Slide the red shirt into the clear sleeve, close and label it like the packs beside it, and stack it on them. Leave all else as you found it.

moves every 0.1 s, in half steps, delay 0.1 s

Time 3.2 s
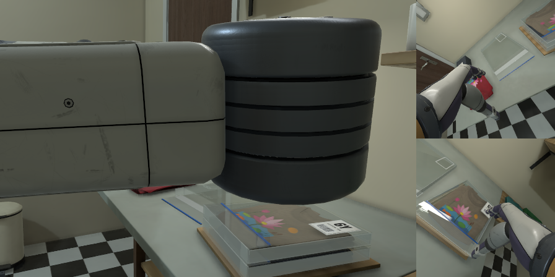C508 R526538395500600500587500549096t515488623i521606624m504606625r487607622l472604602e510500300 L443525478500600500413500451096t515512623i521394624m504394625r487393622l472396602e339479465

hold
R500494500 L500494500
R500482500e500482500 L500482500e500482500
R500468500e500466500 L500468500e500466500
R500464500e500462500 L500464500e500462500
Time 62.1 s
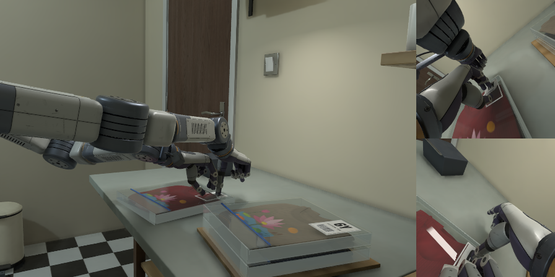C508 R519567498504599515566486574074t515486622i515606624m506543574r490540566l478539560e459514402 L500564479532590528425542450017t515472624i524439625m506439625r490460565l479461559e395543496

L488500492t500496500
L485502490501500498500e493504507
L483500486503500495500t500496500e490506508
L475500484509498487500t500498500m500499501e484516506
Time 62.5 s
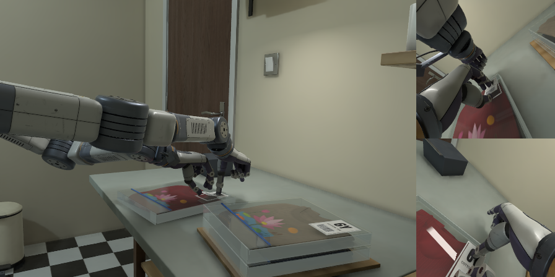C508 R519567498504599515566486574072t515488623i515606624m506543574r490540566l478539560e459514402 L497564477533590529425543450015t515469625i524439625m506439625r490460566l479461560e394544496

L465500480513494480500e479524503
L459500476518494476500e477526502
L458496473519494474500e479524499
L461498475518494476500e482522498
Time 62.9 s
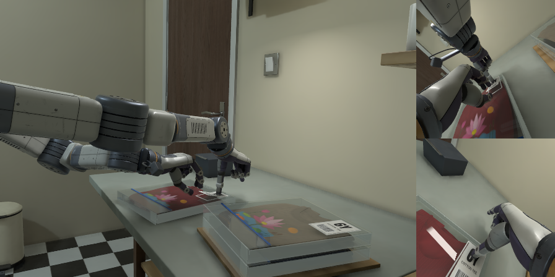C508 R519567498504599515566486574072t515488623i515606624m506543574r490540566l478539560e459514402 L490562473544581538434559453014t515468625i524439625m506438626r490460566l479461560e390547497

L470498480513496480500
L483502489508498488500
L495502497
hold
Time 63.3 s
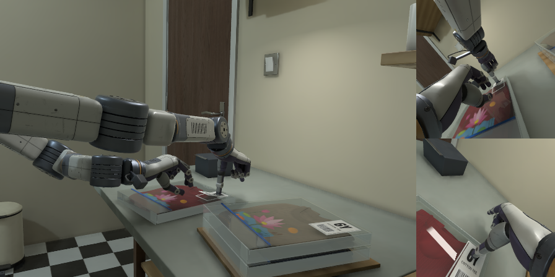C508 R519567498504599515566486574071t515488623i515606624m506543574r490540566l478539560e459514402 L485561469553572546443570456014t515468625i524439625m506438626r490460566l479461560e387551497

Rt502512503
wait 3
L507504504
Rt502511503 L507506504
hold
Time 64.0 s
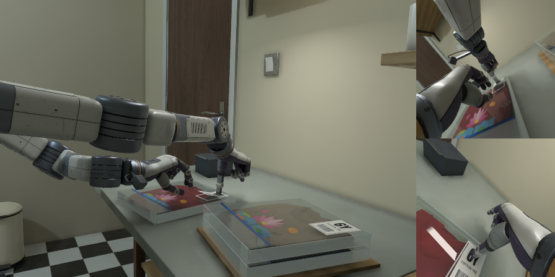C508 R519567498504599515566486574071t515488623i515606624m506543574r490540566l478539560e459514402 L485561469553572546443570457014t515468625i524439625m506438626r490460566l479461560e387551497

Rt501510503
hold
hold
hold
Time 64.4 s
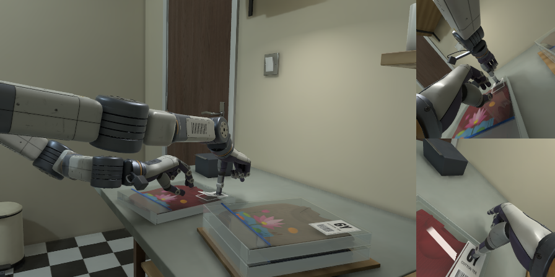C508 R519567498504599515566486574071t515488623i515606624m506543574r490540566l478539560e459514402 L485562470553572546443570457014t515468625i524439625m506438626r490460566l479461560e387551497

R499500497 L492496512
R493488493 L482488524
R480484487t501507502 L469480537499498502500
R469488482t500499500 L458476542493498503500
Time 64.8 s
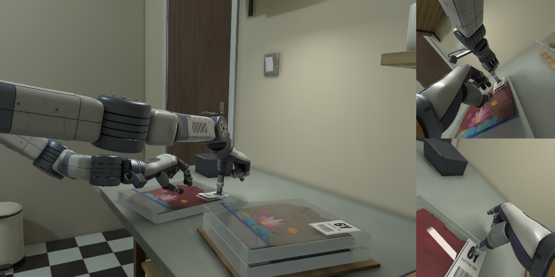C508 R518566497504599516566485574064t516495625i515606624m506543574r490540566l478539560e461513399 L483561472553572546443570457014t515468625i524439625m506438626r490460566l479461560e385551499

R475506484t499493498 L453478543486500507500e463492550
R488522492t499492498 L454484542479502510500
R500524500t499494498 L459490540475502513500
Rt500496499 L464494537474500514500
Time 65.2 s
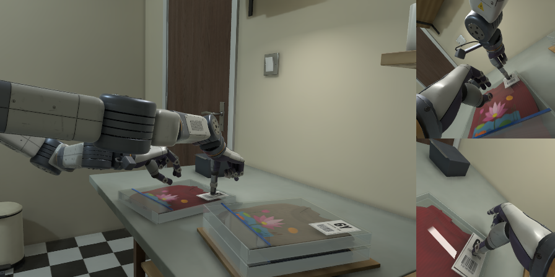C508 R514566494505598517566484574068t515491624i515606624m506543574r490540566l478539560e464513392 L475557480549578539440563451014t515468625i524439625m506438626r490460566l479461560e378550508

L465496532475502513500
R499510497t501497499 L466496530475502513500
R498494496t501496499 L465496532474504514500e464490534
R494480494 L467496533474504514500e465488535
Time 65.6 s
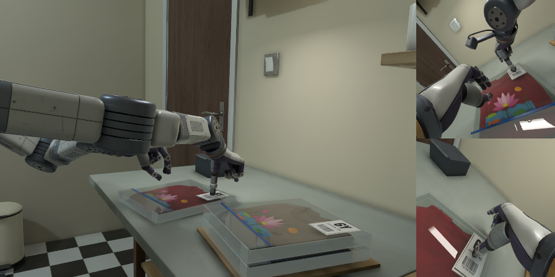C508 R514567495505599516566485574070t514490624i515606624m506543574r490540566l478539560e464513393 L467556486543587524434548442014t515468625i524439625m506438626r490460566l479461560e371550515

R482480484t501497499 L467494533475504513500e462488533
R468494477t500501500 L463494531475504513500e459490530
R475516479 L462494533475504513500
R489530491t500502501 L465496532475506513500
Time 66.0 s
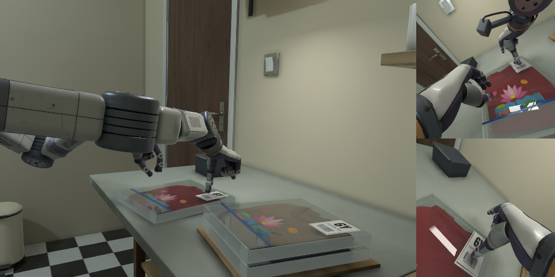C508 R510564492505598517566484574074t515486622i515606624m506543574r490540566l478539560e466511387 L459555492535594507429531437014t515468625i524439625m506438626r490460566l479461560e363548521

R498526499 L465498535475506513500
L465500535475508513500
L469506537475508513500
R503508499 L477514540477508514500
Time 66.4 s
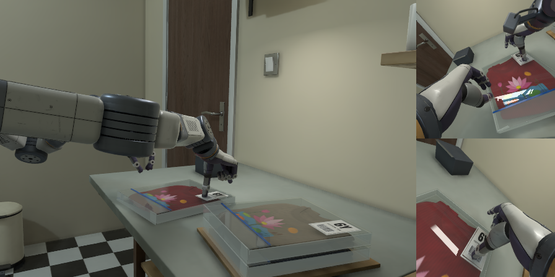C508 R509567491505599516566484574073t514487623i515606624m506543574r490540566l478539560e467513386 L452555498526596489424514436014t515468625i524439625m506438626r490460566l479461560e354546527

R503500499 L494530542482506510500
R502492501 L510542540490502505500
R502484501t501501500 L518542531
R499478497 L516532520
